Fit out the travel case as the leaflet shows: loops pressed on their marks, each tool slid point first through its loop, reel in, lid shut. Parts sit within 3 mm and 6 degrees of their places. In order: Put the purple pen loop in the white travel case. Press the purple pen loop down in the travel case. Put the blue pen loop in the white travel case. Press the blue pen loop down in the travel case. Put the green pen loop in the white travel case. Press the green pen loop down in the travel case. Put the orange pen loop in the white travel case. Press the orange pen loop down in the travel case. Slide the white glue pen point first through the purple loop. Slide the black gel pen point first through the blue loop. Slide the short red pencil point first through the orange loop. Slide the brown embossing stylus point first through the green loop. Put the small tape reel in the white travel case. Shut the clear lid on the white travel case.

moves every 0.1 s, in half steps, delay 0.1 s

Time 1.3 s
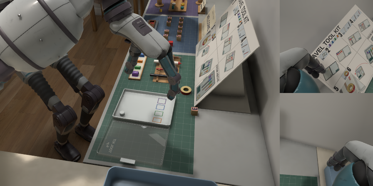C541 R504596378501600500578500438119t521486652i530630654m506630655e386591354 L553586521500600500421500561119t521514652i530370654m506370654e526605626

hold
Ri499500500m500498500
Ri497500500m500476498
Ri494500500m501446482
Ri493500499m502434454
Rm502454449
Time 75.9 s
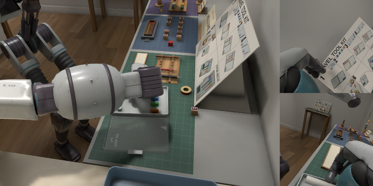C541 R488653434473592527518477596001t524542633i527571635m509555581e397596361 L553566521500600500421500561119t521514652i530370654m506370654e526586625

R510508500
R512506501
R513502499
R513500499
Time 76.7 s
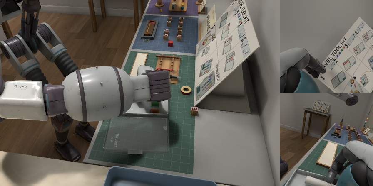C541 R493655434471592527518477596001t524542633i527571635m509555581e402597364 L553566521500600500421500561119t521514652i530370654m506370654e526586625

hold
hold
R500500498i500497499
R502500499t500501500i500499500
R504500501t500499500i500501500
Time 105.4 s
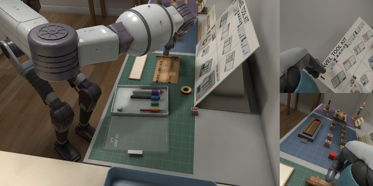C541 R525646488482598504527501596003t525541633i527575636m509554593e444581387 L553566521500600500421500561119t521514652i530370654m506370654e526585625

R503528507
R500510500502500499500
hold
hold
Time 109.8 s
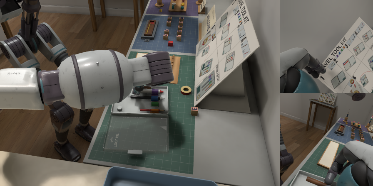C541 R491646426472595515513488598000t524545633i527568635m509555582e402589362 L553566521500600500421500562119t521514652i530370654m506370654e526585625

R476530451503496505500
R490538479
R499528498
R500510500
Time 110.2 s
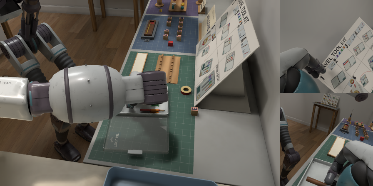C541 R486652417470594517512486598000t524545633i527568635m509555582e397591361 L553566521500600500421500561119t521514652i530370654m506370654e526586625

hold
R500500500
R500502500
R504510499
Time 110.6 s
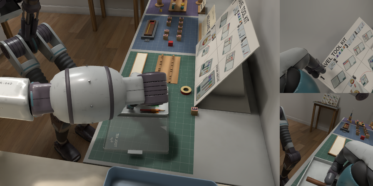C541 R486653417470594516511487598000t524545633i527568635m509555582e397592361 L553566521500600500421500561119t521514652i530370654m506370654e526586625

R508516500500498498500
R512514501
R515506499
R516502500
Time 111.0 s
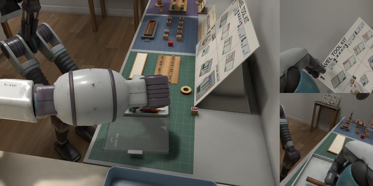C541 R488655417470594516510486598000t524545633i527568635m509555582e398593362 L553566521500600500421500561119t521514652i530370654m506370654e526586625

R516500500
R515500499
R515500499e514490503
R510500500e510492502
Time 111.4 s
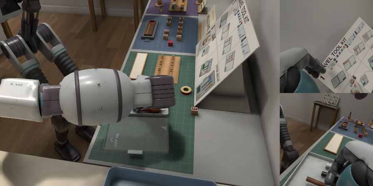C541 R492655417470594516511486598000t524545633i527568635m509555582e401594363 L553566521500600500421500561119t521514652i530370654m506370654e526586625

hold
hold
hold
Rt500501500i500498499
R502500500t499500500i500499500
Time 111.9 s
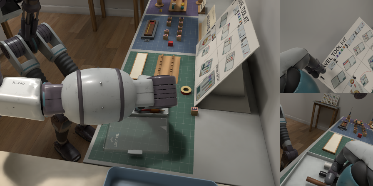C541 R493655417470594516511486599000t524545633i527568635m509555582e403593363 L553566521500600500421500562119t521514652i530370654m506370654e526586625

R504500501t500499500i500501500
R504498501
R502494499t501498500i500502500
R500492498t500498500
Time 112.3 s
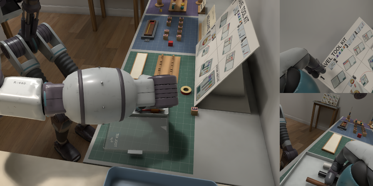C541 R493655417470594516510486599000t524544633i527569635m509555582e403593363 L553566521500600500421500561119t521514652i530370654m506370654e526586625

R498490500t500495500i499507500m500500504
R498486500t500492501i499510500m500500507
R498484500t500489501i498512500m500500508
R498486501t500489500i498511500m500500506
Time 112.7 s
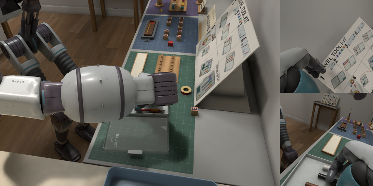C541 R493652417470594516511486599008t524538633i526578635m509554587e403592363 L553566521500600500421500561119t521514652i530370654m506370654e526586625

R498490501t500490500i498511500m500500504
R498490500t500491501i499508500
Rt500496500
Rm500500501
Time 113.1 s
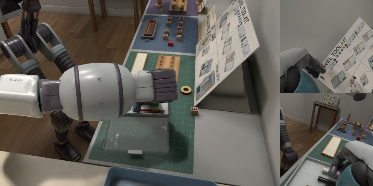C541 R493650417470594516511486599027t524525634i525590635m509554592e402591363 L553566521500600500421500561119t521514652i530370654m506370654e526586625

hold
hold
R491500496493502496500
R479500491486504491500
R470500487483504486500
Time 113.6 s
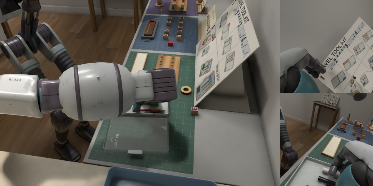C541 R492650417471595514511488599027t524525633i525591635m509554593e401590362 L553566521500600500421500561119t521514652i530370654m506370654e526586625

R468502486483504486500e449476482
R470502487483504486500e450476484
R470500487482504488500e450476484
R470502487482504488500
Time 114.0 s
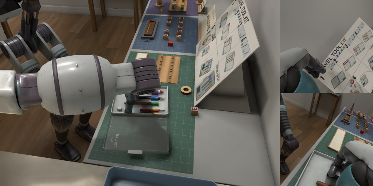C541 R486651413481598502513500599027t524525633i525591635m509554593e390586358 L553566521500600500421500562119t521514652i530370654m506370654e525585625

R470502487483504486500
R470502487483504486500
R470504487482504488500
R478510491486502491500
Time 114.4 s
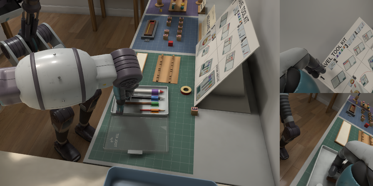C541 R480651410491599489517512598027t524525633i525591635m509554593e380582356 L553566521500600500421500562119t521514652i530370654m506370654e526586625

R487516495491500494500
R499516496497500497500
R509512498
R515508499
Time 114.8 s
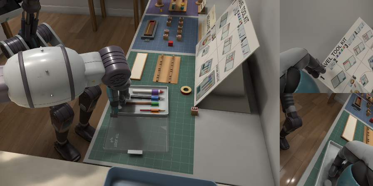C541 R477654408496598482519519596027t524525633i525591635m509554593e375582355 L553566521500600500421500561119t521514652i530370654m506370654e526586625

R516502500
R519500498
R521500497
R521500499e520494503
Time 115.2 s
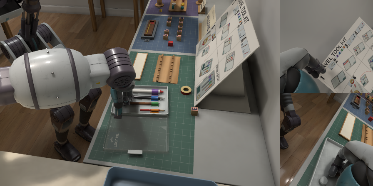C541 R481655408496598482519519596027t524525633i525591635m509554593e378583355 L553566521500600500421500561119t521514652i530370654m506370654e526586625

R519500498
R513500499
hold
R500500500
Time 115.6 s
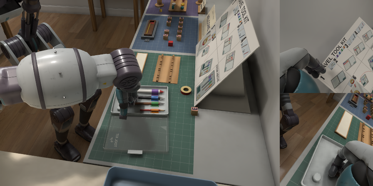C541 R485655407496598482519518596027t524525633i525591635m509554593e381582356 L553566521500600500421500561119t521514652i530370654m506370654e526586625

hold
R500498500t500499500i500501500
R498488500
R498474500
R506454501500502498500
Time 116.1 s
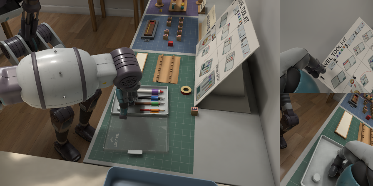C541 R484654407496598482519519596028t524524633i525592635m509554593e381582356 L553566521500600500421500561119t521514652i530370654m506370654e526586625

R521444507502502499500
R551458518506504499500e544482506
R583482530508506500500
R599496533511508498500
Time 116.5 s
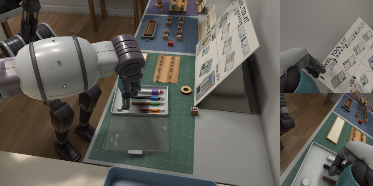C541 R489644409497599484521516596028t524524633i525592635m509554593e385579356 L553566521500600500421500561119t521514652i530370654m506370654e526586625

R601500534511508496500
R599498533511508496500e583514530
R599498535509508496500e579508531
R601498536510508494500e578512535
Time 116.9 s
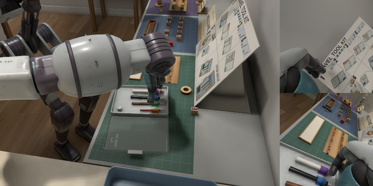C541 R511643417497600493526508596028t524524633i525592635m509554593e404582362 L553566521500600500421500561119t521514652i530370654m506370654e526586625

R600502538510508494500e575518538
R593504540509508496500e573516539
R578512545507506496500e565518538
R555518546e546518531
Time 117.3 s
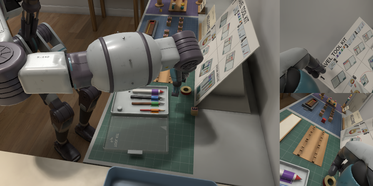C541 R532643426499600500532500595028t524524633i525592635m509554593e421584370 L553566521500600500421500561119t521514652i530370654m506370654e526585625

R531520542501502496500e528514521
R513514525
hold
hold
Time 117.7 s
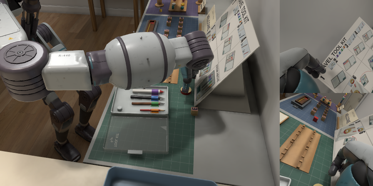C541 R540647434500600502533498594028t524524633i525592635m509554593e429587375 L553566521500600500421500561119t521514652i530370654m506370654e526585625

hold
R498520501502500499500
R498536501
R496542499502498500500
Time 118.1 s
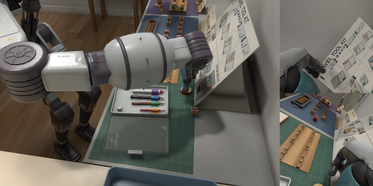C541 R540648434501600503533497594028t524524633i525592635m509554593e428588375 L553566521500600500421500562119t521514652i530370654m506370654e526585625

R498534500
R498528501e500510502
R500522502e500506502
R500512500e498502500
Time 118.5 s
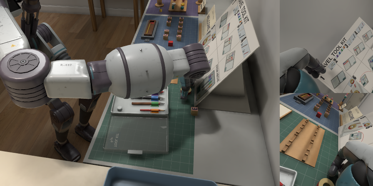C541 R540656434501600504533496594028t524524633i525592635m509554593e428593376 L553566521500600500421500561119t521514652i530370654m506370654e526585625

hold
hold
hold
Rt500503500i500496500
Rt500504500i500495500
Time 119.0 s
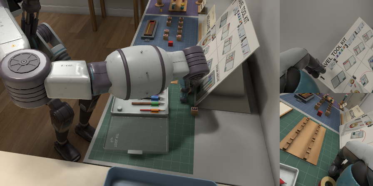C541 R540657434501600504533496594028t524524633i525592635m509554593e428593376 L553566521500600500421500561119t521514652i530370654m506370654e526586625

Rt500504500i500495500
Rt500504500i501495500
Rt500503500i501495500
Rt500499500i500499500
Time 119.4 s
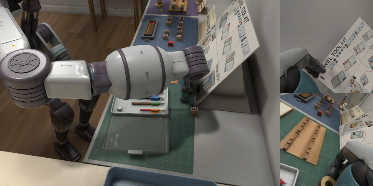C541 R540658434501600504533496594021t524528633i525586635m509554593e428593376 L553566521500600500421500561119t521514652i530370654m506370654e526586625

Rt500500499i500498499m500500499
Rt500502499i500497498m500499496
Rt501503499
Rt501503499i501496499m500500496
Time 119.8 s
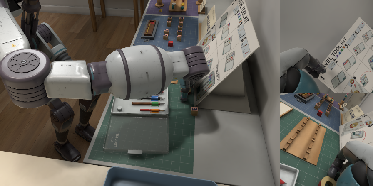C541 R540658434501600503533496594020t524529633i525585635m509554591e428593376 L553566521500600500421500561119t521514652i530370654m506370654e526586625

Rt500503499m500500496
Rm500500496
Rm500500496
R500488500i500496499m500500496
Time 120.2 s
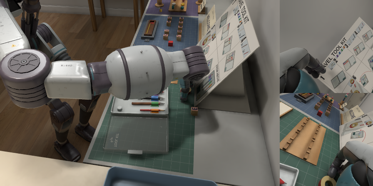C541 R540658434501600504533496594019t524530633i526585635m509554586e428593376 L553566521500600500421500561119t521514652i530370654m506370654e526586625

R500468500
R496450501m500501498
R485440503
R461444507e467464474
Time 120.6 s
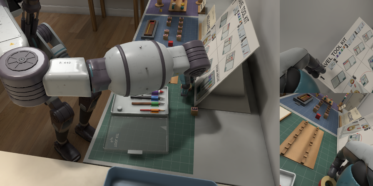C541 R539652434501600503533496594019t524530633i525585635m509554582e427591375 L553566521500600500421500562119t521514652i530370654m506370654e526586625

R431456513500504500500
R411470512500514502500
R409480504499526504500
R412490490499532506500e408468456
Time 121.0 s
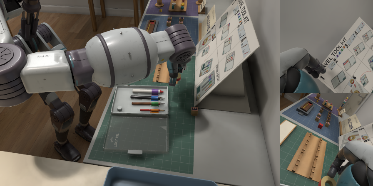C541 R527642436501600502537497593019t524530633i525585635m509555581e416584367 L553566521500600500421500562119t521514652i530370654m506370654e526586625

R418496475498536508500
R430498467498536508500
R446500469499536506500
R457504472497536505500
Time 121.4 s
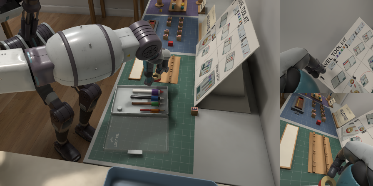C541 R509640432497600500560501580019t524530633i525585635m509555581e397578359 L553566521500600500421500562119t521514652i530370654m506370654e526585625

R461504473497536505500e449474488
R463502473497536505500e449470488
R461502474497536505500
R461504474496534507500
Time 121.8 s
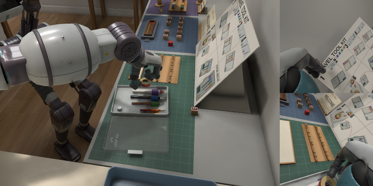C541 R500641426494600500579505560019t524530633i525585635m509555581e385573356 L553566521500600500421500561119t521514652i530370654m506370654e525585625

R461502473496534507500
R464502471495536505500
R463502473495536505500
R461504473497536505500
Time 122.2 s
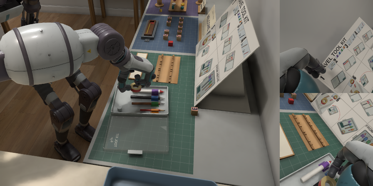C541 R491642420489599499592510537019t524530633i525585635m509555581e375570355 L553566521500600500421500562119t521514652i530370654m506370654e526585625

R461504473496536507500e464490498
R461508473494534507500e467492499
R460514470494534507500e464496498
R465524475497530505500
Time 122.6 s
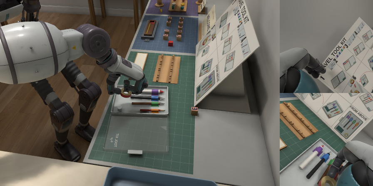C541 R483643414485599500598515510019t524530633i525585635m509555581e366569354 L553566521500600500421500561119t521514652i530370654m506370654e525585625

R479532485497522503500
R491530494497512503500
R499516498498506501500
hold
